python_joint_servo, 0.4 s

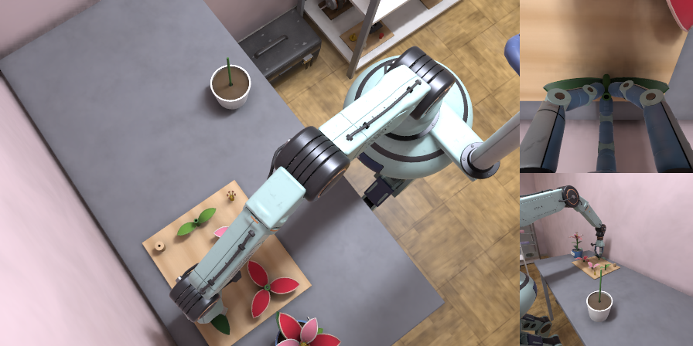R joints -6 51 67 -1 54 -52, 614 72 863, 0 0 -100, 52 85 1, 8, tips 0 -11 146, 10 6 146, -11 6 145. Torso joints 277. Base. Camera 550 203 2160, -17 -23 -96, -79 61 0
arm.servo_j([-0.112, 0.888, 1.169, -0.015, 0.945, -0.902])
arm.gripper.move(0.008)
arm.move_thumb(0.000, -0.011, 0.146)
arm.move_index(0.010, 0.006, 0.146)
arm.move_middle(-0.011, 0.006, 0.145)
torso.move(0.277)
base.move(0.000, 0.000, 0.000)

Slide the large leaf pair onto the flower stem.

arm.servo_j([-0.110, 0.823, 1.183, -0.014, 0.996, -0.906])
arm.gripper.move(0.000)
arm.move_thumb(0.000, -0.007, 0.144)
arm.move_index(0.004, 0.002, 0.143)
arm.move_middle(-0.006, 0.003, 0.143)
